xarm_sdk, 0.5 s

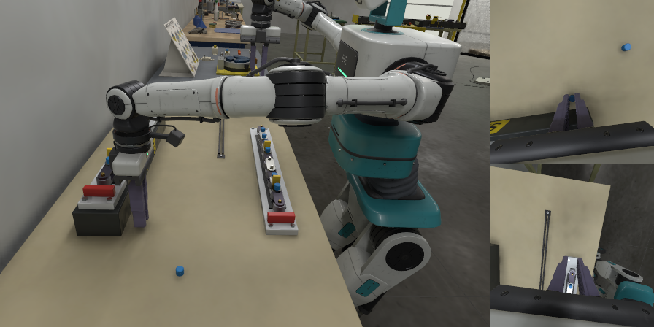R 365 -302 187, 0 0 -100, -100 -9 0, 22. L 595 319 23, 0 0 -100, -8 100 0, 14. Base. Camera 372 912 479, 1 -89 -46, -100 -4 5
right.set_servo_cartesian([365.3, -301.7, 187.1, 179.9, -0.1, -85.1])
right.set_gripper_position(147)
left.set_servo_cartesian([595.1, 319.0, 22.6, 179.9, 0.2, -175.3])
left.set_gripper_position(94)
base.move(0.0, 0.0, 0.0)

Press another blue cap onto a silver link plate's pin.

right.set_servo_cartesian([364.7, -302.1, 187.4, 180.0, -0.1, -85.1])
left.set_servo_cartesian([523.6, 250.7, 55.7, 180.1, 0.1, -198.2])
left.set_gripper_position(0)
